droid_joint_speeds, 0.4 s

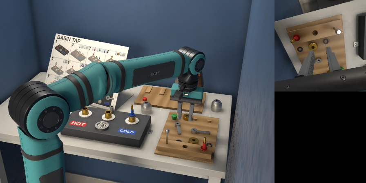R joints 32 -3 101 1 83 -34, 540 -294 145, 0 1 -100, -3 100 1, 28. Camera -547 -460 837, 84 27 -47, 31 -95 0

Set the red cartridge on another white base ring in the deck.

[0.22, 0.09, 0.01, 0.00, -0.10, -0.22, 0.74]
